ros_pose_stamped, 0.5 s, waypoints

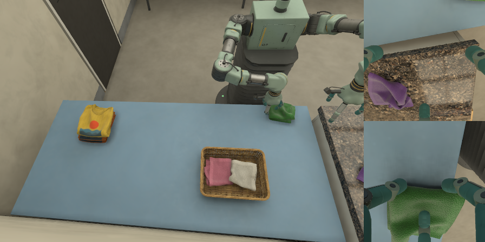R 444 -6 839, 0 14 -99, -86 50 7, 55, tips 0 -35 147, 30 17 147, -31 18 147. L 594 204 1060, 7 11 -99, -95 -31 -10, 120, tips 0 68 146, 59 -34 146, -59 -34 146. Base. Camera 1113 -409 1835, -49 -10 -87, -8 99 -7
right_pose: {position: {x: 0.4445, y: -0.0063, z: 0.8389}, orientation: {x: -0.495, y: 0.866, z: 0.060, w: 0.034}}
right_gripper: {position: 0.0549}
right_thumb: {thumb_x: 0.0000, thumb_y: -0.0353, thumb_z: 0.1466}
right_index: {index_x: 0.0302, index_y: 0.0175, index_z: 0.1466}
right_middle: {middle_x: -0.0313, middle_y: 0.0182, middle_z: 0.1466}
left_pose: {position: {x: 0.5944, y: 0.2044, z: 1.0602}, orientation: {x: -0.809, y: 0.584, z: 0.004, w: 0.063}}
left_gripper: {position: 0.1199}
left_thumb: {thumb_x: 0.0000, thumb_y: 0.0678, thumb_z: 0.1463}
left_index: {index_x: 0.0590, index_y: -0.0339, index_z: 0.1464}
left_middle: {middle_x: -0.0590, middle_y: -0.0339, middle_z: 0.1464}
base: {forward: 0.0000, left: 0.0000, turn_left: 0.000}

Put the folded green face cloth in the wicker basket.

right_pose: {position: {x: 0.4445, y: -0.0018, z: 0.8270}, orientation: {x: -0.467, y: 0.882, z: 0.063, w: 0.032}}
right_gripper: {position: 0.0544}
right_thumb: {thumb_x: 0.0000, thumb_y: -0.0360, thumb_z: 0.1467}
right_index: {index_x: 0.0307, index_y: 0.0173, index_z: 0.1467}
right_middle: {middle_x: -0.0312, middle_y: 0.0179, middle_z: 0.1468}
left_pose: {position: {x: 0.5945, y: 0.2043, z: 1.0601}, orientation: {x: -0.810, y: 0.583, z: 0.004, w: 0.063}}
left_gripper: {position: 0.1202}
left_thumb: {thumb_x: 0.0000, thumb_y: 0.0680, thumb_z: 0.1471}
left_index: {index_x: 0.0593, index_y: -0.0336, index_z: 0.1469}
left_middle: {middle_x: -0.0594, middle_y: -0.0336, middle_z: 0.1469}
base: {forward: 0.0003, left: 0.0000, turn_left: 0.000}
